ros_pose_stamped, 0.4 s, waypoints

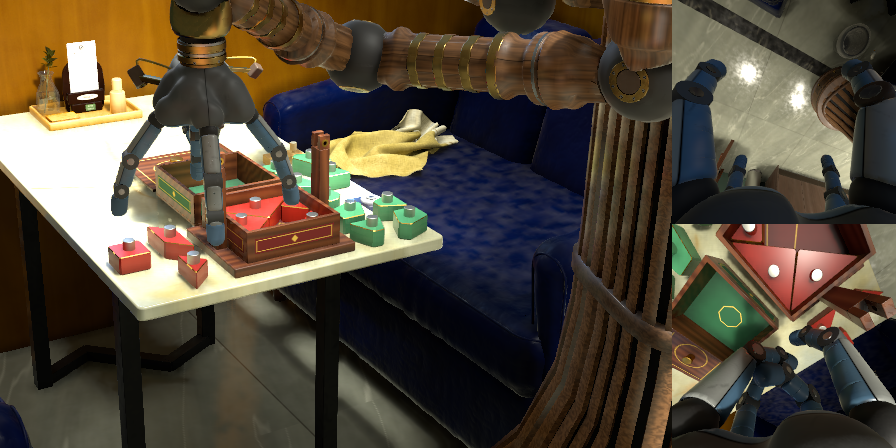R 596 -530 194, 2 3 -100, 92 40 2, 0, tips 0 13 158, 24 -1 179, 0 -25 113, -25 0 179. L 652 184 358, 0 0 -100, 0 -100 0, 195, tips 0 110 179, 110 0 179, 0 -110 179, -110 0 179. Base. Camera 773 1525 895, -20 -90 -39, -98 20 2
right_pose: {position: {x: 0.5963, y: -0.5301, z: 0.1938}, orientation: {x: -0.547, y: -0.837, z: -0.015, w: 0.001}}
right_gripper: {position: 0.0000}
right_thumb: {thumb_x: 0.0000, thumb_y: 0.0130, thumb_z: 0.1577}
right_index: {index_x: 0.0242, index_y: -0.0005, index_z: 0.1791}
right_middle: {middle_x: 0.0000, middle_y: -0.0249, middle_z: 0.1130}
right_ring: {ring_x: -0.0251, ring_y: 0.0005, ring_z: 0.1789}
left_pose: {position: {x: 0.6524, y: 0.1839, z: 0.3578}, orientation: {x: -1.000, y: 0.000, z: 0.000, w: 0.001}}
left_gripper: {position: 0.1954}
left_thumb: {thumb_x: 0.0000, thumb_y: 0.1097, thumb_z: 0.1789}
left_index: {index_x: 0.1098, index_y: 0.0000, index_z: 0.1788}
left_middle: {middle_x: 0.0000, middle_y: -0.1098, middle_z: 0.1788}
left_ring: {ring_x: -0.1098, ring_y: 0.0000, ring_z: 0.1788}
base: {forward: 0.0000, left: 0.0000, turn_left: 0.000}

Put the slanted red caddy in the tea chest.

right_pose: {position: {x: 0.6533, y: -0.4707, z: 0.1078}, orientation: {x: -0.625, y: -0.773, z: 0.079, w: 0.068}}
right_thumb: {thumb_x: 0.0000, thumb_y: 0.0128, thumb_z: 0.1594}
right_index: {index_x: 0.0241, index_y: -0.0006, index_z: 0.1791}
right_middle: {middle_x: 0.0000, middle_y: -0.0263, middle_z: 0.1141}
right_ring: {ring_x: -0.0244, ring_y: 0.0006, ring_z: 0.1789}
left_pose: {position: {x: 0.6527, y: 0.1840, z: 0.3576}, orientation: {x: -1.000, y: 0.000, z: 0.001, w: 0.001}}
